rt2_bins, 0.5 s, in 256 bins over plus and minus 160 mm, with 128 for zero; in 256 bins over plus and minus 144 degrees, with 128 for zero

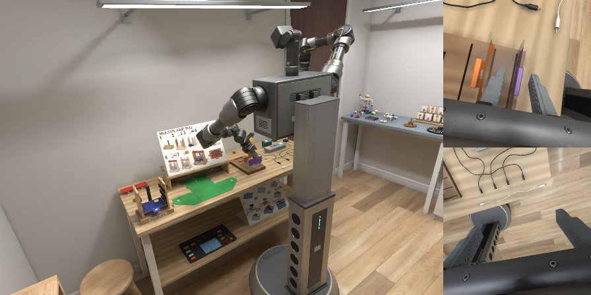R 427 -468 533, 0 0 -100, 0 -100 0, 110. L 430 -34 122, 2 -55 -84, -100 -4 1, 36. Base. Camera -885 875 840, 83 -41 -37, -47 -88 -8

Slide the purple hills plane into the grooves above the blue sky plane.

0 128 128 128 128 128 128 0 128 128 128 128 128 128 252 128 128 128
